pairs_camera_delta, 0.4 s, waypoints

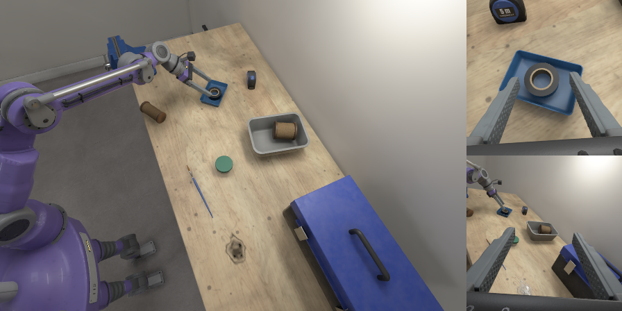R -83 271 311, 30 -79 54, 93 13 -33, 80. L -106 -294 939, 67 26 69, 6 91 -41, 69. Camera 797, 3 -42 -90

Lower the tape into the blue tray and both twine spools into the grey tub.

R: position x=+0 y=+0 z=+0 | L: position x=-147 y=+35 z=-55 rotation rx=+2.8 ry=+9.2 rz=+22.4 grip=+5
